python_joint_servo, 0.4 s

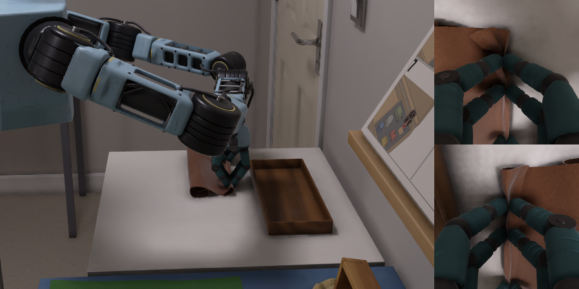R joints 63 32 -79 96 67 -88 -96, 463 -106 22, 0 0 -100, -92 38 0, 0, tips 19 -6 133, 19 9 133, -19 8 133, -19 -7 133. L joints 67 11 -80 70 -113 87 35, 516 23 23, 0 0 -100, 93 -38 0, 0, tips 19 3 131, 19 -12 131, -19 -10 131, -19 6 130. Torso joints 662. Base. Camera -171 -1397 678, 39 84 -37, 91 -42 1
right.servo_j([1.096, 0.565, -1.372, 1.669, 1.169, -1.544, -1.682])
right.gripper.move(0.000)
right.move_thumb(0.019, -0.006, 0.133)
right.move_index(0.019, 0.009, 0.133)
right.move_middle(-0.019, 0.008, 0.133)
right.move_ring(-0.019, -0.007, 0.133)
left.servo_j([1.176, 0.200, -1.392, 1.220, -1.972, 1.522, 0.607])
left.gripper.move(0.000)
left.move_thumb(0.019, 0.003, 0.131)
left.move_index(0.019, -0.012, 0.131)
left.move_middle(-0.019, -0.010, 0.131)
left.move_ring(-0.019, 0.006, 0.130)
torso.move(0.662)
base.move(0.000, 0.000, 0.000)

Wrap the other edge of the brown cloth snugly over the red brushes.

right.servo_j([1.110, 0.577, -1.359, 1.726, 1.185, -1.580, -1.644])
right.gripper.move(0.038)
right.move_thumb(0.019, -0.034, 0.132)
right.move_index(0.019, 0.037, 0.132)
right.move_middle(-0.019, 0.037, 0.131)
right.move_ring(-0.019, -0.037, 0.131)
left.servo_j([1.198, 0.139, -1.386, 1.105, -1.963, 1.514, 0.555])
left.gripper.move(0.015)
left.move_thumb(0.019, 0.021, 0.131)
left.move_index(0.019, -0.021, 0.131)
left.move_middle(-0.019, -0.021, 0.131)
left.move_ring(-0.019, 0.021, 0.130)
